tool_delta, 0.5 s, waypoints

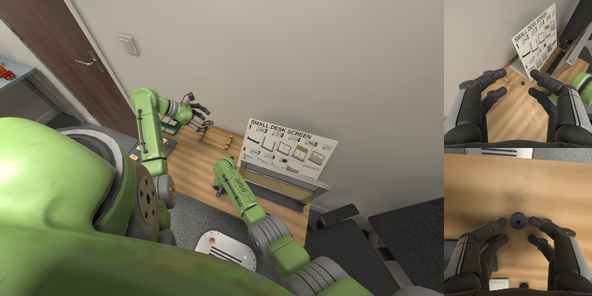R 11 888 302, 0 100 0, -95 0 32, 36, tips 19 -26 146, 18 26 147, -18 26 147, -18 -27 146. L -67 551 486, 73 64 22, 29 0 -96, 39, tips 19 28 147, 18 -28 147, -18 -28 147, -18 28 147. Base. Camera 1653, 0 85 53, 100 0 0

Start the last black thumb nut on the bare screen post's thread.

R500500500500500500470t500527491i500464485m500464485r500535486 L500500500500500500501i500500500m500500500r500500500 B500500500
